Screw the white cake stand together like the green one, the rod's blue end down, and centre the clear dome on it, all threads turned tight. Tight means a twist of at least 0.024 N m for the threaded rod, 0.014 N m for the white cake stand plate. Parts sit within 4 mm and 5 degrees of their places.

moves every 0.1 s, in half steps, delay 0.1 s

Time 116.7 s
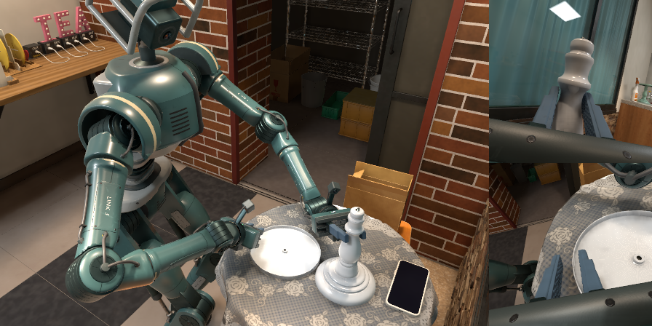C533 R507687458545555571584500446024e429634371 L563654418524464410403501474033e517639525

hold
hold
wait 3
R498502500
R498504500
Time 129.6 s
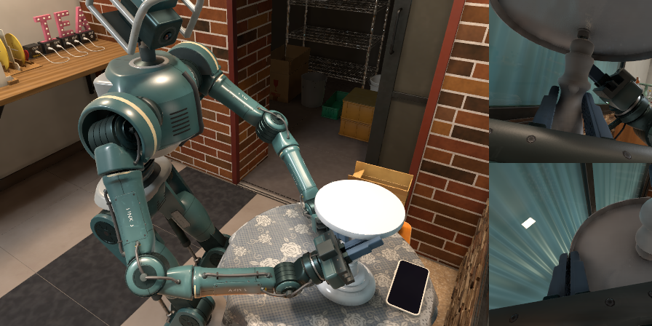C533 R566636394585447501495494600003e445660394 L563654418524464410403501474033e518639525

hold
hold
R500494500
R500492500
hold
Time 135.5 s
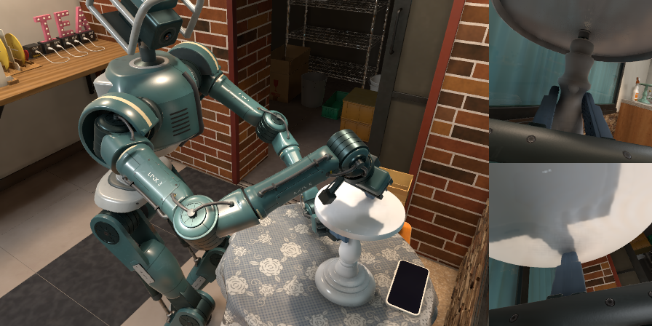C533 R572631422546578542433499574000e478615386 L563654418524464410403501474033e518639525

R492500434
R467500442
R448502461
R435502483
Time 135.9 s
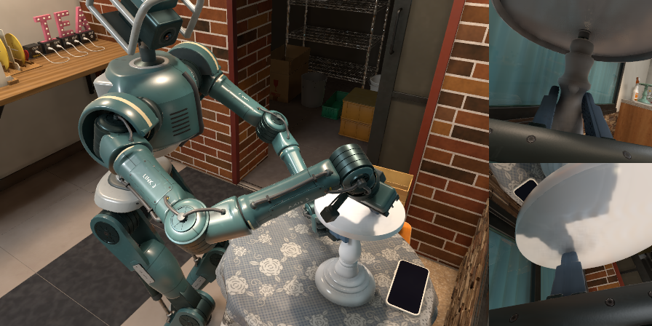C533 R566631410546578542433500574000e471616380 L563654418524464410403501474033e518639525

R436502508
R442502533
R459502553
R481502565
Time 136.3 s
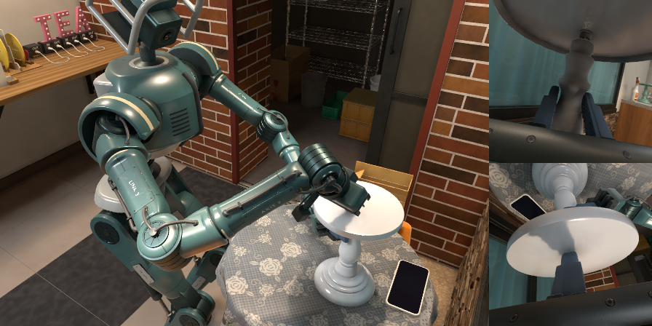C533 R554631416547578542433500574000e463619375 L563654418524464410403501474033e518639525

R510502565
R533502558
R552500539
R563500517
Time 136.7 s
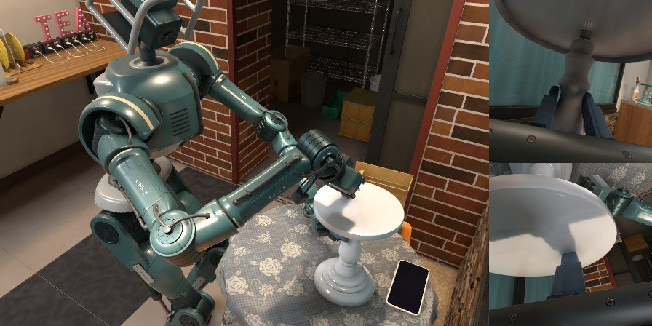C533 R560631428546578542433500574000e471619381 L563654418524464410403501474033e518639525

R566502492
R558500467
R539500448
R519500435
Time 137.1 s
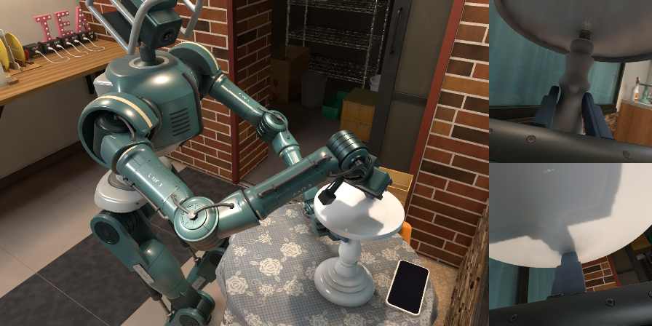C533 R572631422546578542433499574000e478617386 L563654418524464410403501474033e518639525

R492500436
R467502442
R447502459
R437502483
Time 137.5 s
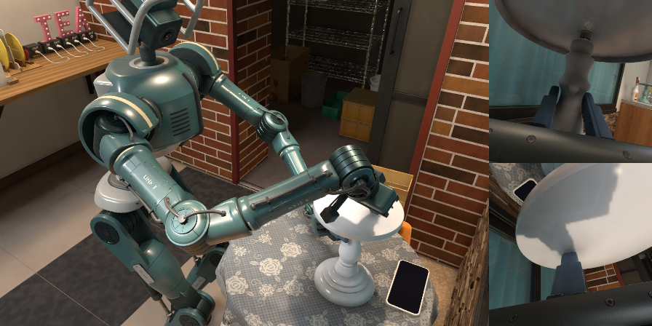C533 R566631410546578542433500574000e472617381 L563654418524464410403501474033e518639525

R435502510
R443502535
R461502552
R483502563
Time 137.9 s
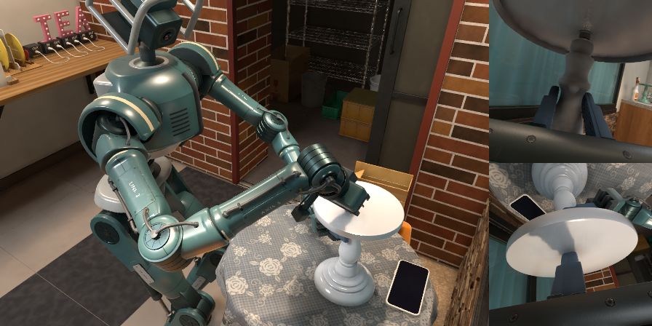C533 R554631416547578542433500574000e463620376 L563654418524464410403501474033e518639525

R510502565
R533502558
R553502541
R565500517
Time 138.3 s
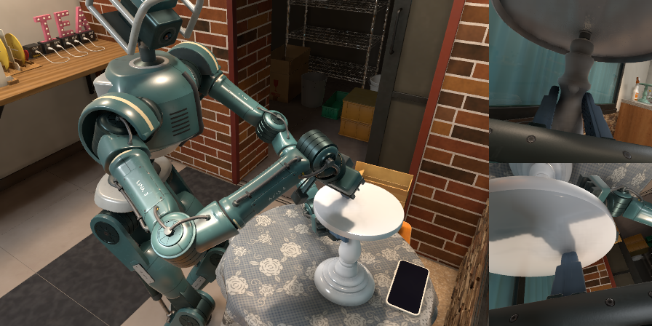C533 R560631428546578542433500574000e471621381 L563654418524464410403501474033e518639525

R565500490
R558500467
R541500447
R519500437
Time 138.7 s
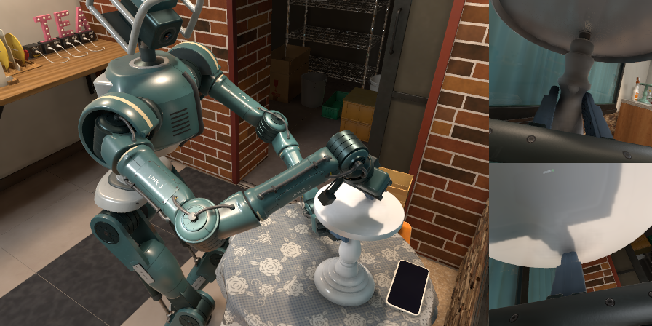C533 R572631422546578542433499574000e479618387 L563654418524464410403501474033e518639525

R492500434498500498500
R467500442
R448500461
R437502483
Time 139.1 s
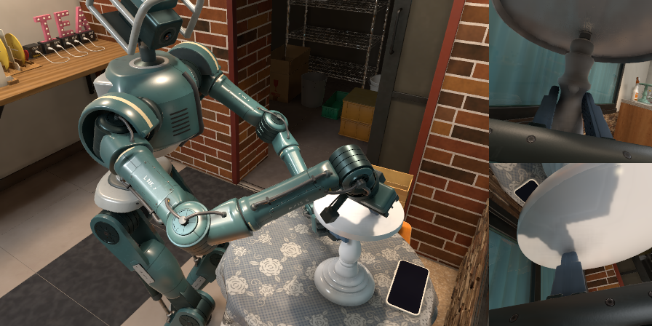C533 R566631410546578542433501574000e472618381 L563654418524464410403501474033e518639525

R447502498
R474502502
hold
hold
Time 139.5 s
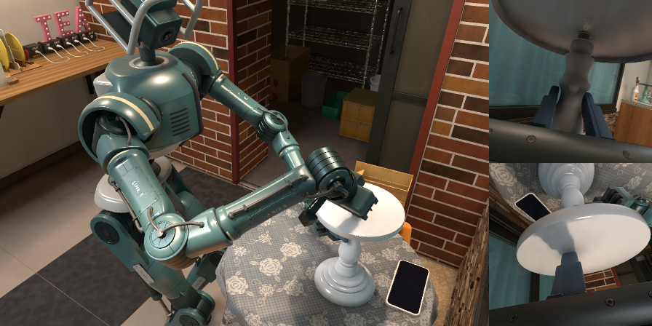C533 R559631410547578541433501574000e466620377 L563654418524464410403501474033e518639525

hold
hold
hold
R493500507
